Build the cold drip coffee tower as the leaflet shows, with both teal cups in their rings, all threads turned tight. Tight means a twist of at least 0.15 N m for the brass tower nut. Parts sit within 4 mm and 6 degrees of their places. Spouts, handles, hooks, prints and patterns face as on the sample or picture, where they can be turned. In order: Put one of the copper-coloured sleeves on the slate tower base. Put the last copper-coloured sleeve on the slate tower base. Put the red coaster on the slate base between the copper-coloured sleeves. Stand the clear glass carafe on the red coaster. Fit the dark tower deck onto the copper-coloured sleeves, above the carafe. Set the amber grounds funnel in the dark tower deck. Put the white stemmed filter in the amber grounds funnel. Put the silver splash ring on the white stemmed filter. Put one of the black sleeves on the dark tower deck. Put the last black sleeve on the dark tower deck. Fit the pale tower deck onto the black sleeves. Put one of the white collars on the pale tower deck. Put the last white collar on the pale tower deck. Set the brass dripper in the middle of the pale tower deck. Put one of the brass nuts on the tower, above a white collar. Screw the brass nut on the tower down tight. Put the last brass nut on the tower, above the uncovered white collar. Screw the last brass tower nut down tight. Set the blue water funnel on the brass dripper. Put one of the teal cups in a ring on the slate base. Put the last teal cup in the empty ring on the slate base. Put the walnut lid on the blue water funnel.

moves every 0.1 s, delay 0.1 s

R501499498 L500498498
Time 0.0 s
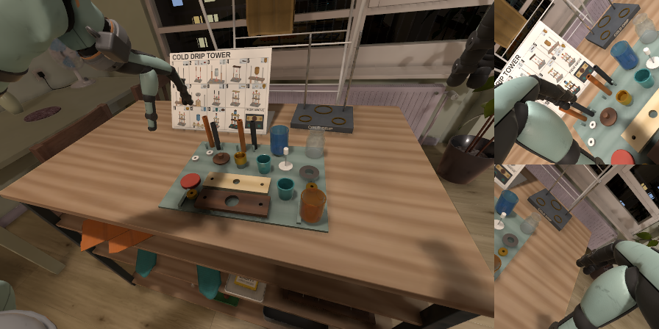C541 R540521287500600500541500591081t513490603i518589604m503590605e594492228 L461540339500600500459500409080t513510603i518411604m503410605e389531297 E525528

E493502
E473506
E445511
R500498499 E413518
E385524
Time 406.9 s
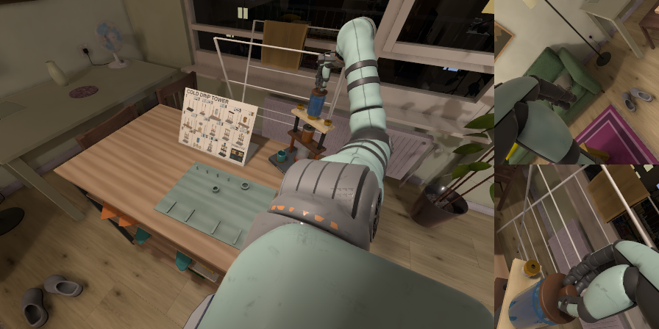C546 R566581423500600499496501600010t513530604i520552605m506552605e572579341 L359545217500600500589500454080t513510603i518411604m503410605e405531142 E437546

hold
hold
R500498498
hold
R499498498
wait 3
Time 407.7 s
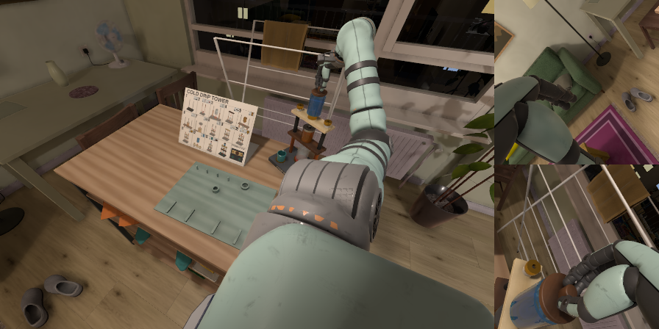C546 R565581423501600500496501600010t513530604i520552605m506552605e572580341 L359545217500600500589500454080t513510603i518411604m503410605e405531142 E437546

R500499499
R500500500
R500501501
R500502500
R500503499
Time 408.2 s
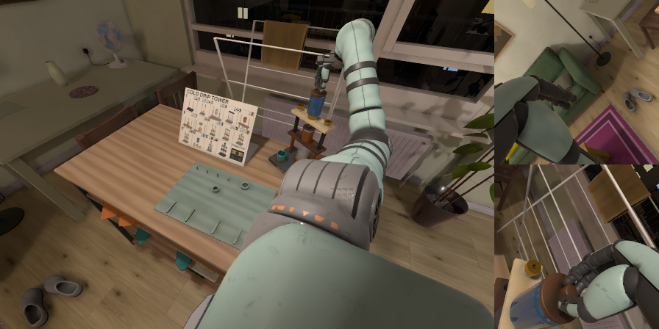C546 R565582423500600500496501600010t513530604i520552605m506552605e572580341 L359545217500600500589500454080t513510603i518411604m503410605e405531142 E437546

R500503498
R500502499
R500502499t500506499
hold
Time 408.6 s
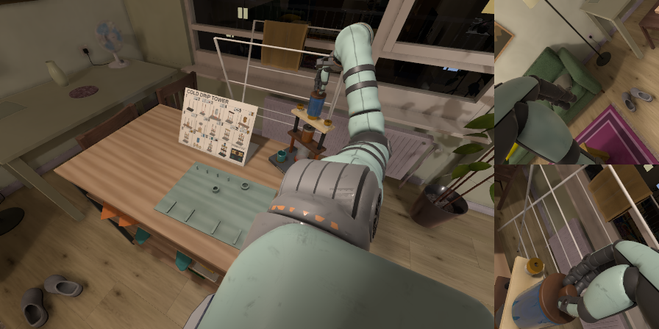C546 R565584423501600500496501600010t513530604i520552605m506552605e572581341 L359545217500600500589500454080t513510603i518411604m503410605e405531142 E437546

hold
R500499499
Rt500508497
hold
Rt500504499i500498499m500498499
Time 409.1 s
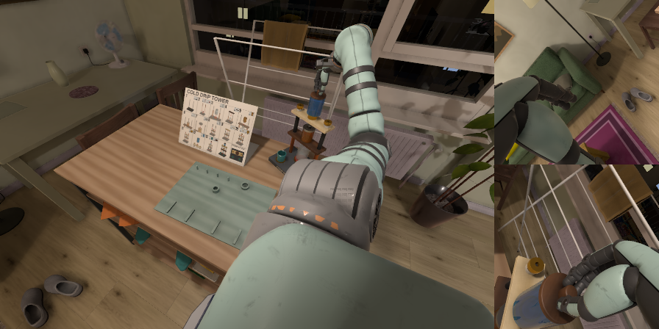C546 R565585423500600500496500600010t513529605i520551605m506551605e572581341 L359545217500600500589500454080t513510603i518411604m503410605e405531142 E437546

Rt500500501i500499500m500499500
Rt500499500i500501500m500501500
Rt500499500i500502500m500502500
Rt500498500i500503500m500503500
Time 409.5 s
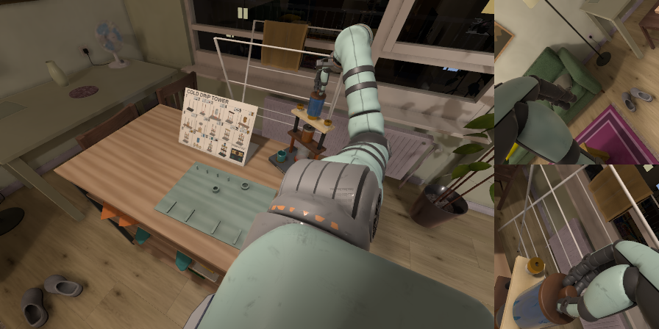C546 R565585423500600500496500600012t513527605i520552605m506552605e572581341 L359545217500600500589500454080t513510603i518411604m503410605e405531142 E437546

Rt500497500i500503500m500503500
Rt500491499i500508500m500508500
Rt500493499i500505500m500505500
hold
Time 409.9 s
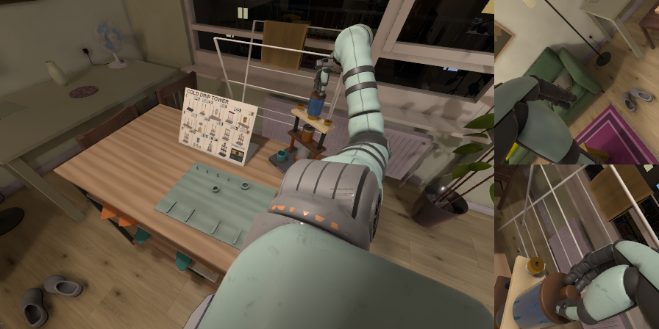C546 R565585423500600499496501600018t512525605i520555605m506555605e572582340 L359545217500600500589500454080t513510603i518411604m503410605e405531142 E437546

hold
R500494498t500495500i500504500m500504500
R500487499t500494500i500506500m500506500
R499477496
